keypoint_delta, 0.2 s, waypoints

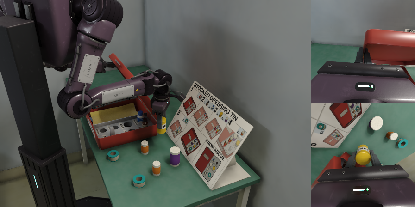R 24 704 1028, 0 100 0, -31 0 -95, 41. L -206 594 1407, 89 23 39, 40 0 -92, 3. Base. Camera 868, 0 51 86, 100 0 0

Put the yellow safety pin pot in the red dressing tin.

R500500500488500463513500538 L524481510493516503497516494 B500500500
